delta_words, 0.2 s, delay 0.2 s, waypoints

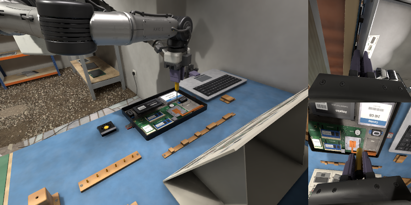R 71 261 575, 0 100 0, 62 0 79, 16. L 219 394 877, 55 0 -83, 0 -100 0, 5. Base. Camera 406, -4 54 84, 100 7 0

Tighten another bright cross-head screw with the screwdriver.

R near 1 ccw 30 close 16 L up 1 tipaway 0 close 4 B500500500
